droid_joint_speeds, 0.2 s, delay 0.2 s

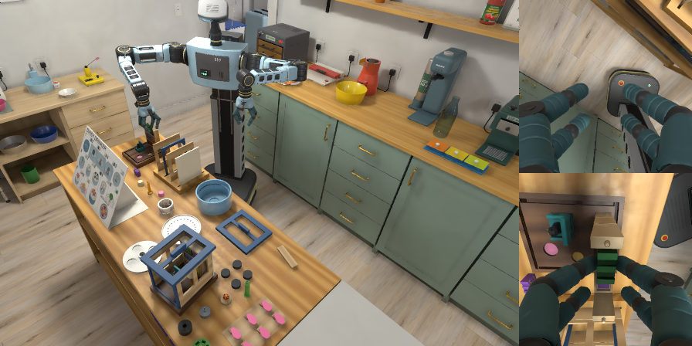R joints 94 61 -105 110 -89 74 74, 449 -234 156, 2 10 -99, -91 42 3, 13, tips 19 -14 131, 19 15 132, -19 25 131, -19 -25 131. L joints 114 70 -104 118 -79 94 -38, 413 285 279, 0 0 -100, 9 -100 0, 33, tips 19 25 131, 19 -25 131, -19 -26 131, -19 26 131. Torso joints 724. Base. Camera 1753 711 1100, -75 -19 -63, -27 96 4

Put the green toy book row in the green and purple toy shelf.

[-0.03, 0.05, 0.01, 0.02, 0.00, -0.07, -0.04, 1.00, 0.000, 0.000, 0.000, 0.000, 0.000, 0.000, 0.000, 0.000, 0.000, 0.000, 0.000, 0.000, 0.00, 0.00, 0.00, 0.00, 0.00, 0.00, 0.00, 0.70, 0.000, 0.000, 0.000, 0.000, 0.000, 0.000, 0.000, 0.000, 0.000, 0.000, 0.000, 0.000, 0.000, 0.000, 0.000, 0.00]
